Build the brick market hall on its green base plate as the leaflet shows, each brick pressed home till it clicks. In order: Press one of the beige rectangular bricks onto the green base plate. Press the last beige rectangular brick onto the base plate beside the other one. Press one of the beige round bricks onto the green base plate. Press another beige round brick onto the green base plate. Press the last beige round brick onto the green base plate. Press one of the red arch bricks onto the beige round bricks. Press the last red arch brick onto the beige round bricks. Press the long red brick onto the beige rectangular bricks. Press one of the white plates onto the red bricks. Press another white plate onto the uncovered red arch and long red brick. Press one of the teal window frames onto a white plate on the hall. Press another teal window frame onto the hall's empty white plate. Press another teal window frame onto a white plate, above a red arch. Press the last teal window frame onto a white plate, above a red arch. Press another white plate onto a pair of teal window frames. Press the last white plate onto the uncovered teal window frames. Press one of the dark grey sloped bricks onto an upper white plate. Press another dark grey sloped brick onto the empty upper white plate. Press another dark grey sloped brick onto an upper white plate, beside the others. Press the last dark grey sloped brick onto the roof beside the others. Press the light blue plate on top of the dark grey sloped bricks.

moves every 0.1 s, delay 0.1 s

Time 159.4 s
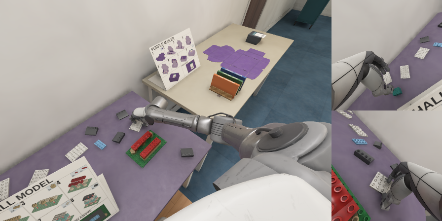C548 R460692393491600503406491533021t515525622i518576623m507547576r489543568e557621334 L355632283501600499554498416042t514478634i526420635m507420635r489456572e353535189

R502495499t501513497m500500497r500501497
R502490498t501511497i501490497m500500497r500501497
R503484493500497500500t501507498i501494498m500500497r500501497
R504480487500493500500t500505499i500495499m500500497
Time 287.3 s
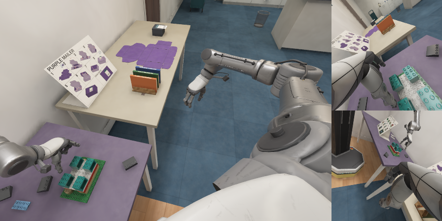C548 R539653401500600500416500446057t513514634i525587636m507588635r489543571e599575346 L397660325502600500482500402073t509510633i516389635m507453581r489456571e356558240

L485491479500491500500t501493501i500504501
L478492470501487500500t502490501i500507501
L473493463501483500500t502488501i500510501
L470495459501481500500t502489500i500506499
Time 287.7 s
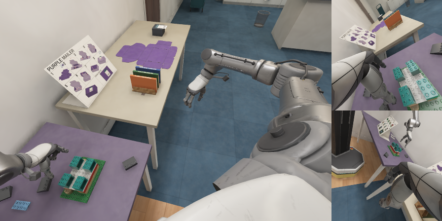C548 R539653401500600500416499446057t513514634i525587636m507588635r489543571e599575346 L389656316502600501498501400061t510502634i516397637m507453581r489456571e352558229

L468496458500481500500t502489497
L468496458500481500500t503489493i500500497
L469496459500481501500t503489490i500503498
L469497459500481501500t503490491i500507497
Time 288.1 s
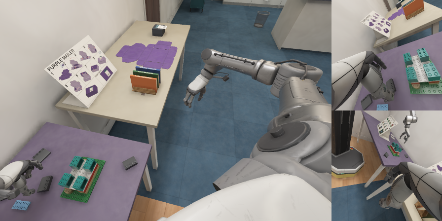C548 R539653402500600500416500446057t513514634i525587636m507588635r489543571e599575347 L376654298502600502526502404044t513488629i516402635m507453580r489456571e350558208

L468497458500481501500t501496495i500510493
L468496458501481500500t501498498i500510491
L468496458501481501500i500510491
L469496458500481501500i500504495
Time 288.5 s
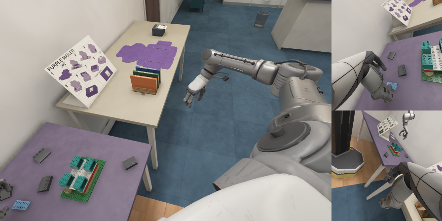C548 R539653402500600500416500446057t513514634i525587636m507588635r489543571e599575347 L362653281500600504553503415031t514481623i517415627m507453580r489456571e351554191

L469497458500481501500i500504498
L468497459500481501500
L468496459500481501500t500498500
L469496459500481501500t499501501i500502499
